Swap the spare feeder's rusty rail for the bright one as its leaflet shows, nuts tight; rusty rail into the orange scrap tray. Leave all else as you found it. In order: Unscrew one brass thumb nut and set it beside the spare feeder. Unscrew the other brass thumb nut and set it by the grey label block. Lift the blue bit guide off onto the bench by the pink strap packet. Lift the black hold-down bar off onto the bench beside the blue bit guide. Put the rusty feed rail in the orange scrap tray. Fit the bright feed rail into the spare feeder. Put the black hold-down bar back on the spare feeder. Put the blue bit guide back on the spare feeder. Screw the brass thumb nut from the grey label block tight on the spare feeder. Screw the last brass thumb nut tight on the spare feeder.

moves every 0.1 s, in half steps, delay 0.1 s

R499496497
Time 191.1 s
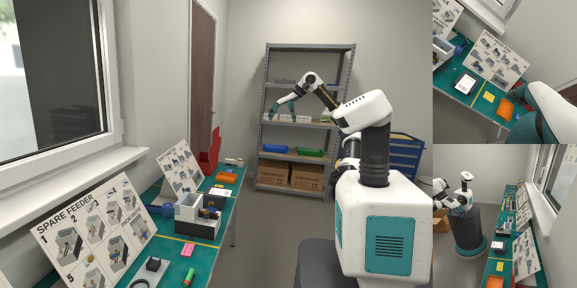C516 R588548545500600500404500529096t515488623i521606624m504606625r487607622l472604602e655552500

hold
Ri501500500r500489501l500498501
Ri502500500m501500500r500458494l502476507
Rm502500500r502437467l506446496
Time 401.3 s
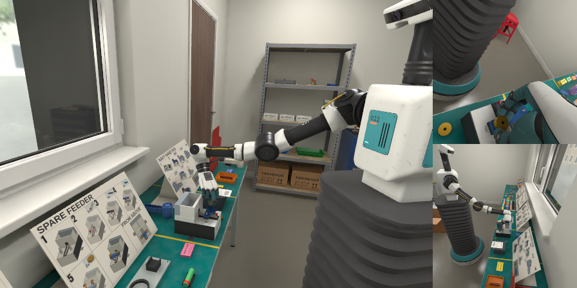C516 R503636490500600500543500410017t515531624i523563625m507563625r490543556l478542551e558566480

R503496499501548503500t503523492m499489496
R503496499501568503500
R504496500499586502500i497488496
R503498499500596500500m500489495
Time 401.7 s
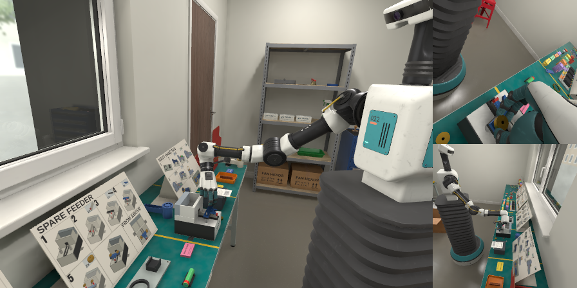C516 R502636490500600501518501402016t515531624i524562625m506562625r490543556l478542551e570574488

R504496498500598500500
R504496498499596502500
R504496498499594502500
R502496497501590503500
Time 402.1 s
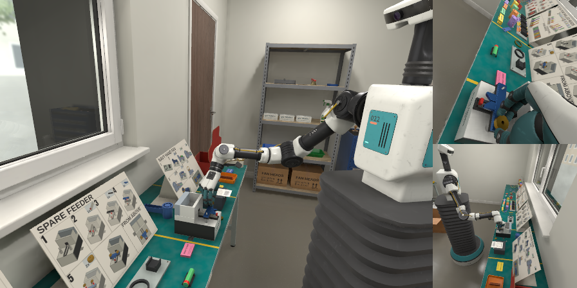C516 R503636490501600501445501417016t514531624i524562625m506563625r490543556l478542551e592580501

R502496497501588503500
R502496497501586503500
R502498497501586503500
R502496497502590501500t505522492
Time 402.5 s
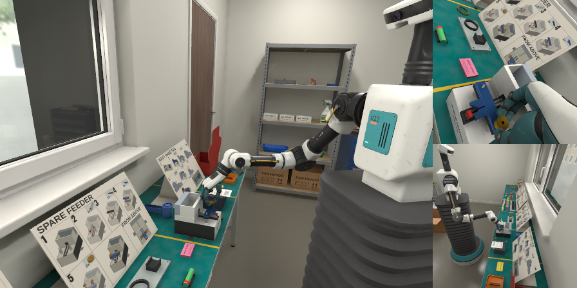C516 R503636490500600500406500467016t514532624i524562625m506563625r490543556l478542551e605585500

R502496497500596500500
R501498498500604500500
R501498498503608499500
R500496496504608498500
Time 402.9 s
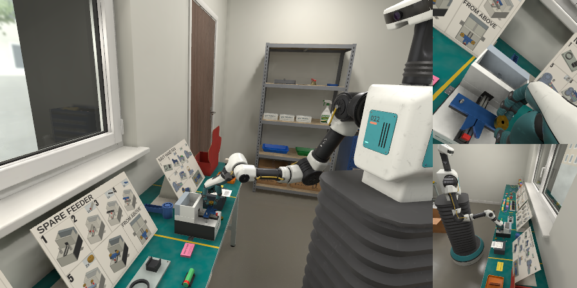C516 R503636490500600499406500535016t515532624i524563625m506563625r490543556l478542551e607595484

R500496496503608499500
R499498497501608498500
R501496498501608498500
R501496498501610498500
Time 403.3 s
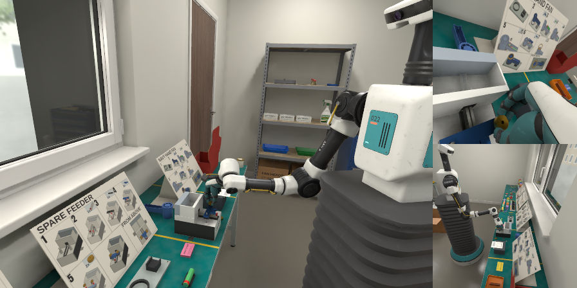C516 R503637489499600499459501591016t515532624i524563625m506563625r490543556l478542551e594597465

R499496497501608498500
R499496497501608498500
R501496498501608498500
R501496498501602498500
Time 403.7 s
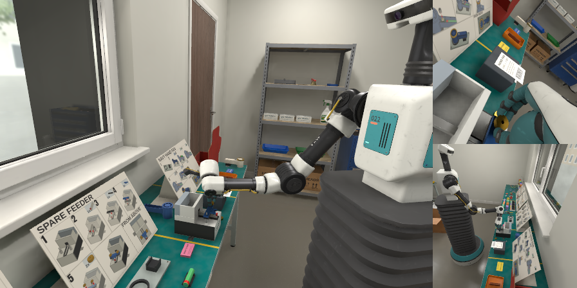C516 R503637489499600500527501596016t515532624i524563625m506562625r490543556l478542551e574588457

R501496498499588497500
R501496498498578499500
R503496499500554500500
R504496498500524500500
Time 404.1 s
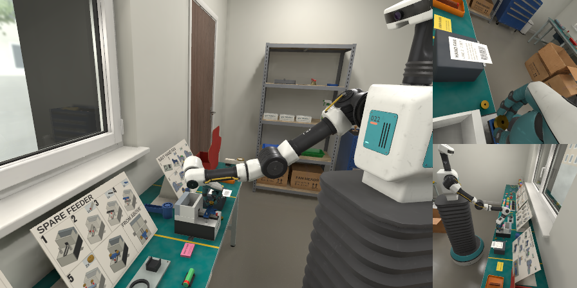C516 R502637489500600500583500556016t515532624i524563625m506562625r490543556l478542551e556572457

hold
hold
Rt502515495i499492497m500493497
R503496499500494500500t500504499i500498499m500498499
